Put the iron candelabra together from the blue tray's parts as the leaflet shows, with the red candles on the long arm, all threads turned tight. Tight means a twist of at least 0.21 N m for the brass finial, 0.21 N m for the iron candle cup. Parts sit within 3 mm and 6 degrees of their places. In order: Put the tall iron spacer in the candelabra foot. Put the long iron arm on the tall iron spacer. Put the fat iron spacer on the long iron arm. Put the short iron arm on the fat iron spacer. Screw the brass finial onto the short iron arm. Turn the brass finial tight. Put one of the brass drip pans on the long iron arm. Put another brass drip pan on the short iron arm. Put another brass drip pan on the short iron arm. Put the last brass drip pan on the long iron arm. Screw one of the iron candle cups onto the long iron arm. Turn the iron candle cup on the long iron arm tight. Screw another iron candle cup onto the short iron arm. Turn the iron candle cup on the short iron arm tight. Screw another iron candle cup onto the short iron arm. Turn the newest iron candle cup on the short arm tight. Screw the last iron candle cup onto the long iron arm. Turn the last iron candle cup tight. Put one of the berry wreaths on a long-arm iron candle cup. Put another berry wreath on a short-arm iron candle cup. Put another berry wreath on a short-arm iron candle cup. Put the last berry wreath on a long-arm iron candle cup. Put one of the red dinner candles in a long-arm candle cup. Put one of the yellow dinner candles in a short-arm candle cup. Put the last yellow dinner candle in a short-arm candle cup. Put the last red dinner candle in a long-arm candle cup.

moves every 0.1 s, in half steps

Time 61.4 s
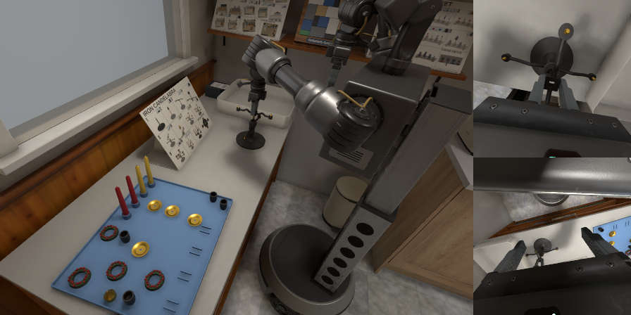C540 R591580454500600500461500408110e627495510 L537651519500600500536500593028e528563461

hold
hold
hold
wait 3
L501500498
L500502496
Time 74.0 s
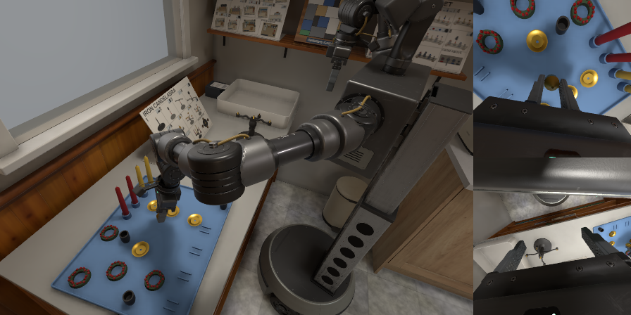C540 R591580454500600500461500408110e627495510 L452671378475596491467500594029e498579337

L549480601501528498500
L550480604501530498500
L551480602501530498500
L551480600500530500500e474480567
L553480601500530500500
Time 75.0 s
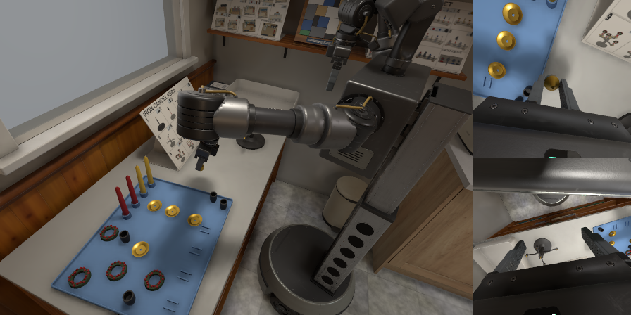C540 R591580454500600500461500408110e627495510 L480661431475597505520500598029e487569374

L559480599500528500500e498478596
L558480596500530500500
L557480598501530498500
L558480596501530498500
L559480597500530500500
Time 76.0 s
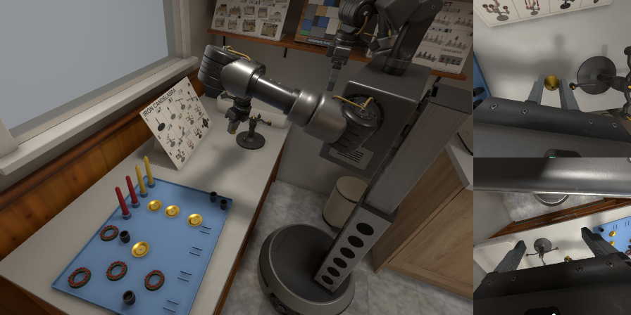C540 R591580454500600500461500408110e627495510 L511651482481597517568501574029e496561422

L564480592501528498500e542488576
L563478594502530501500e549488577
L564480592502530501500e552490574
L564482591502528501500
L561486584500526500500
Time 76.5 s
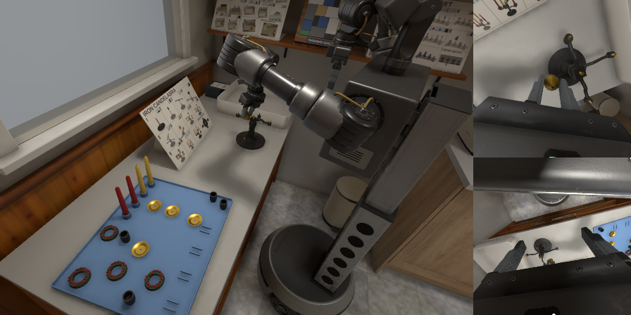C540 R591580454500600500461500408110e627495510 L528646506486597521585500553029e509558442

L551496571500522500500
L540504557502518501500
L526514536503512499500
L512520517501508498500
L503518503500504500500
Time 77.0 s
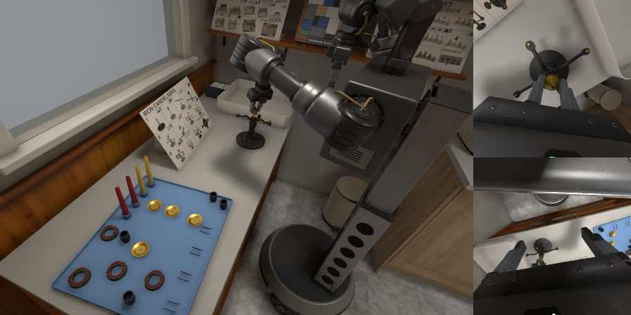C540 R591580454500600500461500408110e627495510 L537648519490597523592500540029e518561452

L500510500
hold
hold
hold
hold
L498500499
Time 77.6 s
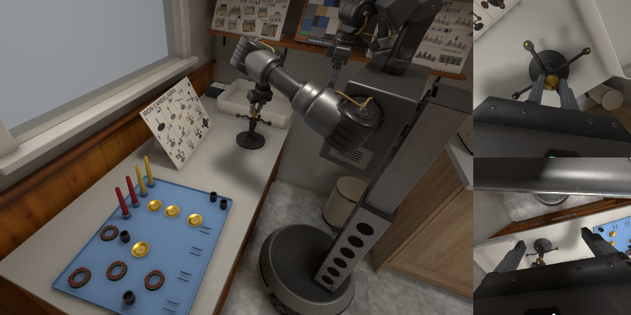C540 R591580454500600500461500408110e627495510 L537649519490597523592500540029e518562453

hold
hold
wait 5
L500500500
L500502500
L500506500
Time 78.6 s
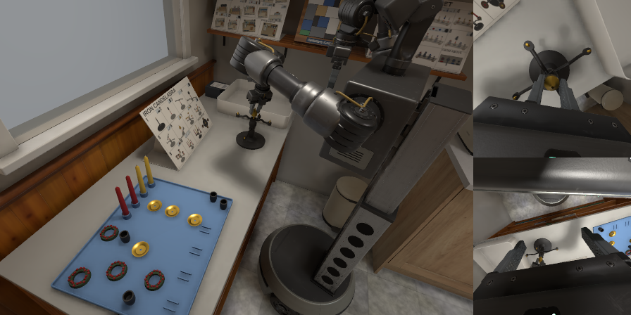C540 R591580454500600500461500408110e627495510 L537650520490597523592500540029e518562453

L500508500
L500508500
L500508500
L500508500
L500508500
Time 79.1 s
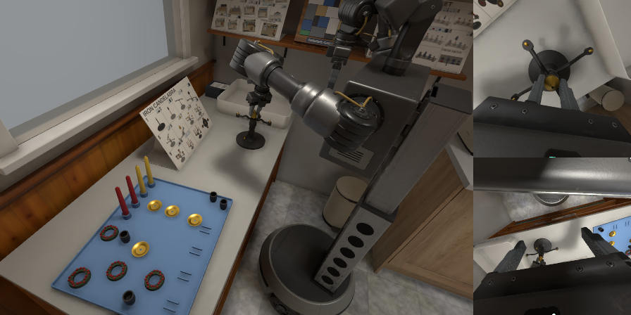C540 R591580454500600500461500408110e627495510 L537652520490597523592500540029e517564453

L500508500
L500508500
L500508500
hold
hold
L499500502
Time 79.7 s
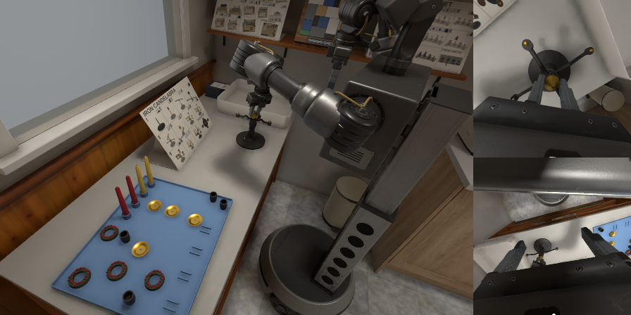C540 R591580454500600500461500408110e627495510 L537653520490597524592500540029e517565453

hold
hold
hold
L500500500
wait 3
L500500500500500500511
hold
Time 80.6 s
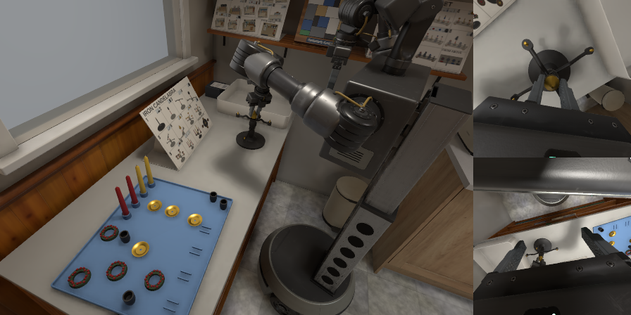C540 R591580454500600500461500408110e627495510 L537653520490597523592500540030e517564453

hold
hold
L500500500496498498500
L501504498485494493500
L500508496474488488500
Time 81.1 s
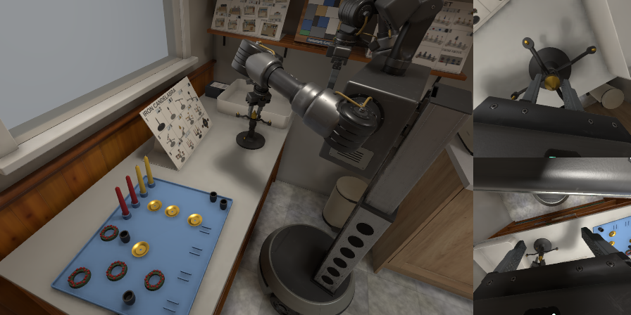C540 R591580454500600500461500408110e627495510 L537653519492598516591500542040e519565454

L502506496470486484500
L503500499472478483497e547502537
L503496499483446488500e535494525
L501496498495414498500e514496508
L499498497500400500500e500500500
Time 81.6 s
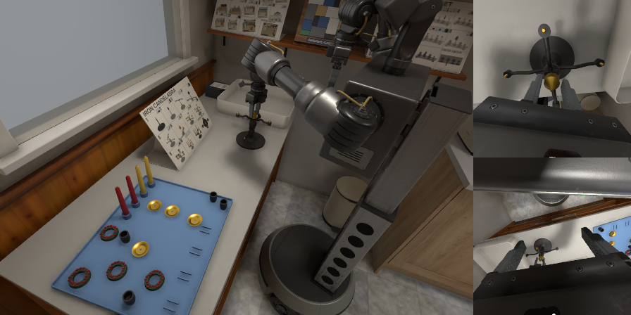C540 R591580454500600500461500408110e627495510 L537654519500600500560500580037e528565461

L498500499500398500500e500500500
L500500500500398500500e500500500
L502502501500396500500e500500500
L500500500500398500500e502496501
L500498500500398500500
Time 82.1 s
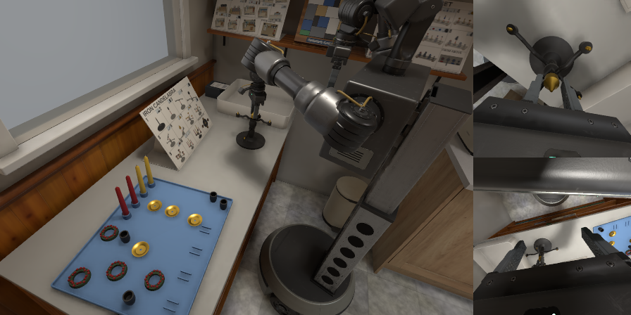C540 R591580454500600500461500408110e627495510 L537654519500600500471500596037e527565461

L501498498500398500500e503502503
L499500497500394500500e500498500
L500500500500396500500e502498501
L500500500500396500500e500500500
L500500500500398500500e500500500
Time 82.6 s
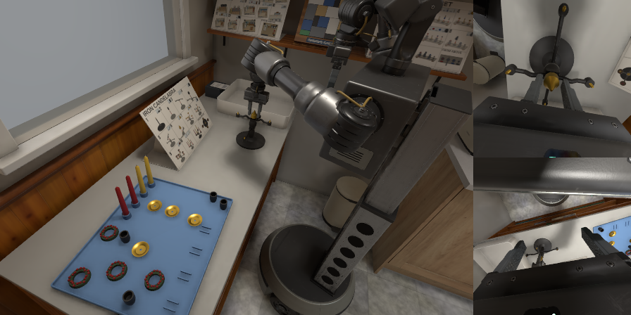C540 R591580454500600500461500408110e627495510 L537654519500600500409500541037e527565461

L500500500500398500500e502498501
L500500500500396500500e502500501
L500500500500400500500e500502500
L500500500500416500500
L500500500500434500482
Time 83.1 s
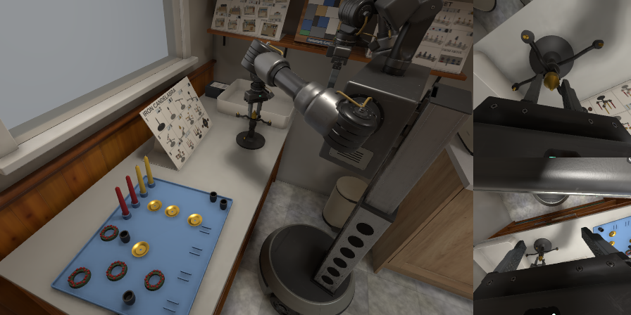C540 R591580454500600500461500408110e627495510 L537654519500600500413500450037e527566461

L500500500501456498500
L500500500501476498500
L498498499500498500500
L498500499500520500500
L500500500500546500500
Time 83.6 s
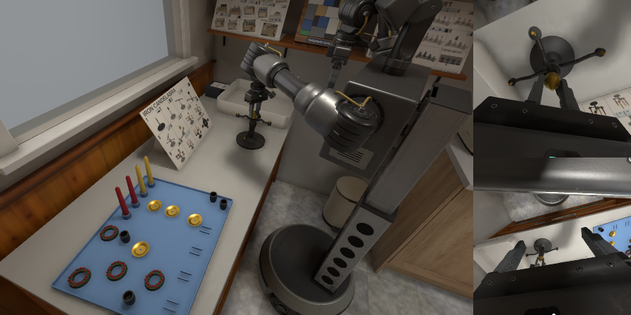C540 R591580454500600500461500408110e627495510 L537654519500600500416500445029e527568461

L500500500500570500500
L498500499500592500500e510474502
L498500499500608500500
L498500499500614500500
L498500499500614500500
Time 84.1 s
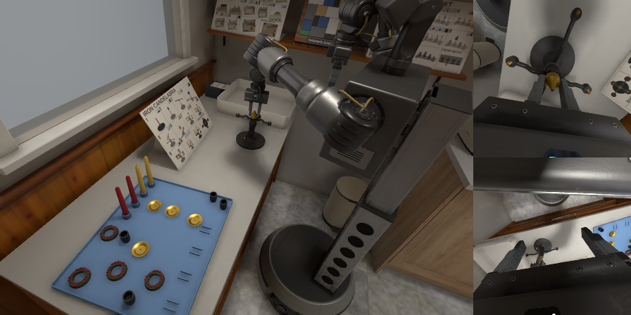C540 R591580454500600500461500408110e627495510 L537654519500600500405501531029e529562461

L498500499500612500500
L498500499502614501500
L498500499502614501500e504488500
L496500498500614500500e500500500
L496500498500614500500e498502499
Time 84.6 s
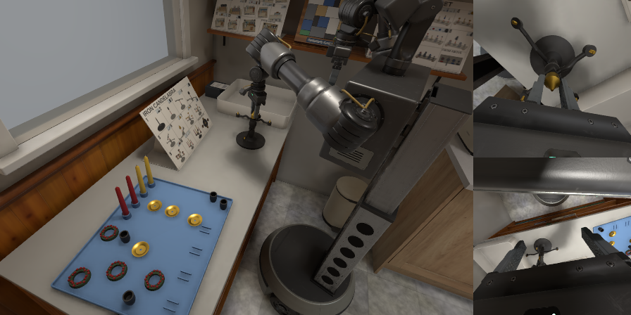C540 R591580454500600500461500408110e627495510 L537654519501600500478501598029e531558461

L496500500502612501500e502496501
L496500500502614501500e500498500
L497500501502614501500e498500499
L497500501502614501500e496504498
L497500501502612501500e496502498
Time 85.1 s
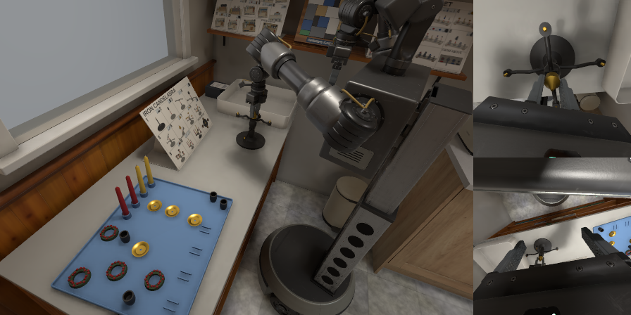C540 R591580454500600500461500408110e627495510 L537654519500600499574500568029e531558462

L497500501502612501500e498500499
L497500501503612499500e498498499
L497500501501614498500e498500499
L497500501500614500500e500500500
L499500502500614500500e501496498
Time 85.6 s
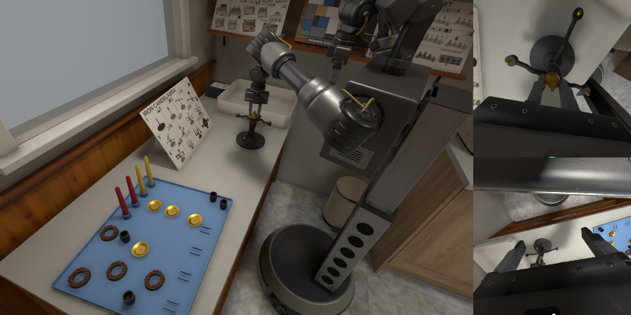C540 R591580454500600500461500408110e627495510 L537654519500600499596500471029e531558462

L499500502501612498500e498500499
L499500502501612498500e495504498
L499500502501614498500e496504498
L499500502500614500500e502500501
L499500502500608500500e502498501
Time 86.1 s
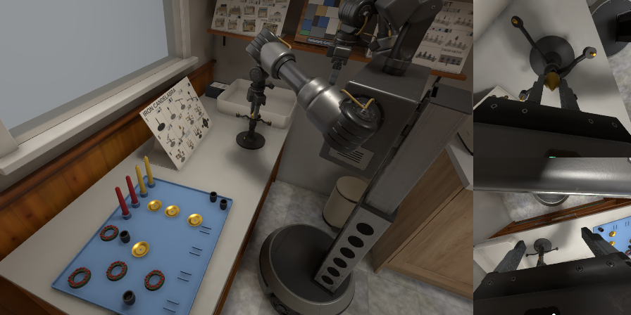C540 R591580454500600500461500408110e627495510 L537654519500600500525500403029e531558462

L500500500500592500500
L500500500500570500500
L500500500500538500500
L500500500500514500500
hold
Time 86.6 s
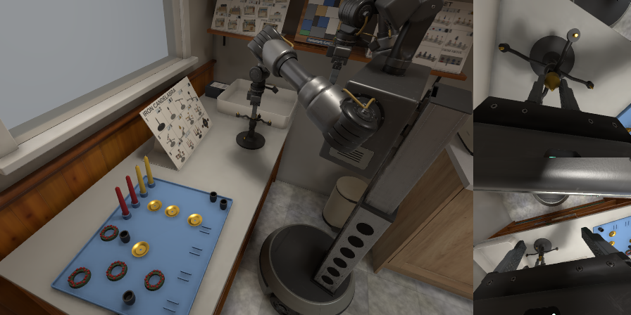C540 R591580454500600500461500408110e627495510 L537654519500600500483500402029e532556462

hold
L500500500500492500510
L500500500500482500508
L500500500500460500500
L500500500500436500500
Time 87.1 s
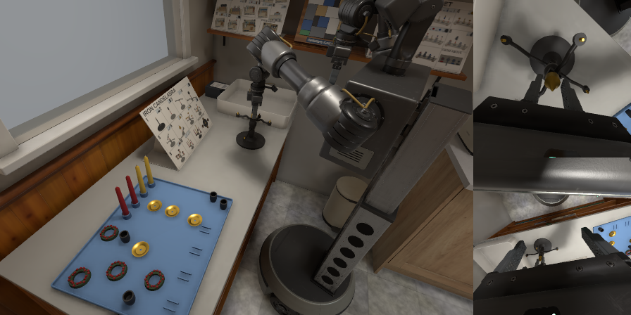C540 R591580454500600500461500408110e627495510 L537654519500600500504500400037e531557462

L500500500500414500500
L500500500500400500500
L501500498500394500500
L500498500500392500500
L500500500500392500500
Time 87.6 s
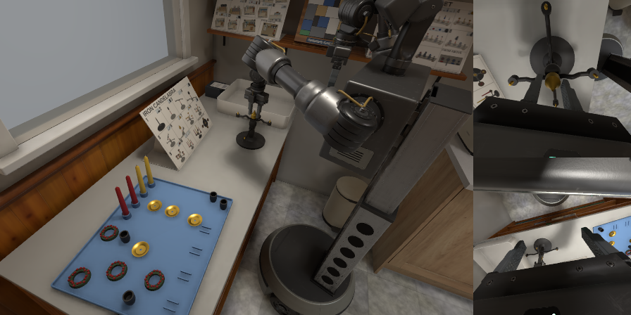C540 R591580454500600500461500408110e627495510 L537654519500600500582500443037e528563461

L500500500500392500500e496516500
L500500500500390500500e498504499
L501500498500392500500
L501500498500392500500e500498500
L500500500500392500500e504494502
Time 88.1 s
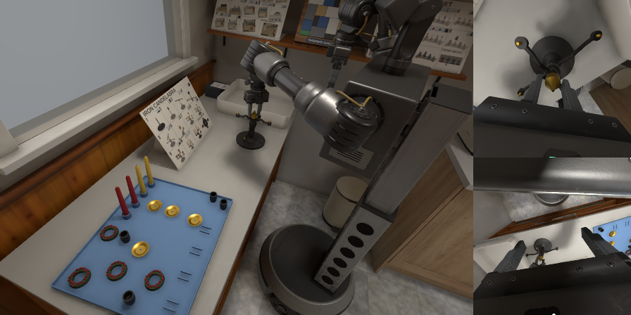C540 R591580454500600500461500408110e627495510 L537654519500600500593500538037e527566461

L499498502500392500500e506498505
L502500501498390499500e505504504
L501500498500392500500e505498504
L501500498500394500500
L500500500500390500500e500500500
